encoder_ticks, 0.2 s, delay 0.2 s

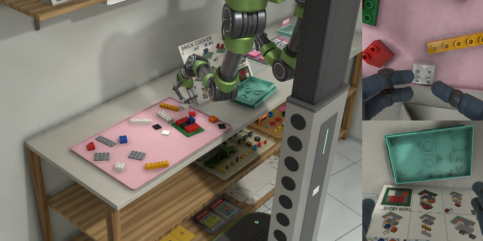R joints 16 6 115 -38 -102 -126, 463 -401 997, 0 0 -100, -9 100 0, 126, tips 0 -75 146, 12 74 147, -12 74 147. L joints -33 19 68 -28 -55 -136, 577 -49 825, 2 1 -100, 100 3 2, 20, tips 0 19 129, 12 -18 131, -12 -18 131. Torso joints 701. Base. Camera -833 1528 2034, 57 -63 -53, -74 -68 1
2231,2119,3359,1617,892,617,126,0,-75,146,12,74,147,-12,74,147,1673,2269,2820,1734,1424,503,20,0,19,129,12,-18,131,-12,-18,131,701,0,0,2048

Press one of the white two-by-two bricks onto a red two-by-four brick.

2231,2120,3359,1617,892,617,126,0,-75,146,12,74,147,-12,74,147,1675,2275,2789,1736,1447,507,20,0,19,129,12,-19,131,-12,-18,130,701,0,0,2048
